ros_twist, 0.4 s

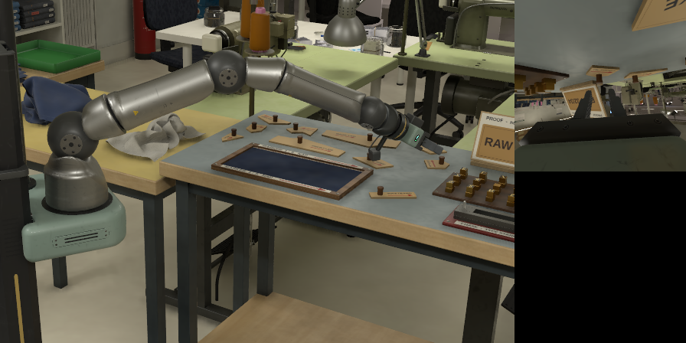R 890 -243 55, 86 -5 -50, 6 100 0, 30. Base. Camera -418 -1799 768, 43 82 -37, 89 -45 2

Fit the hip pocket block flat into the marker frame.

twist: {linear: {x: 0.044, y: -0.001, z: -0.055}, angular: {x: 0.00, y: 0.00, z: 0.00}}
gripper: {position: 0.030}
cmd_vel: {linear: {x: 0.000, y: 0.000}, angular: {z: 0.000}}
